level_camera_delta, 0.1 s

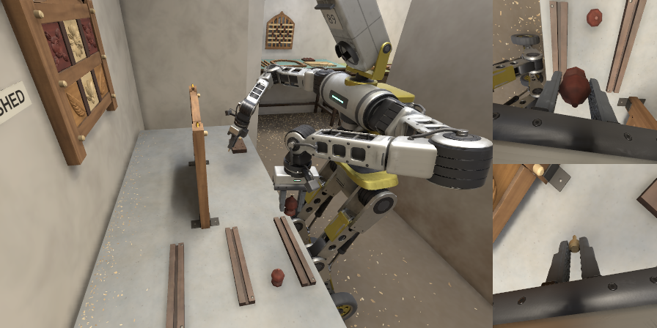R -56 569 1090, -34 94 9, 42 6 91, 14. L 138 473 545, 0 100 0, -100 0 -3, 37. Base. Camera 695, 1 53 85, 100 -3 0

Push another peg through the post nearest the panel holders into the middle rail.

R499488439501492514486 L500500500500500500490 B500500500
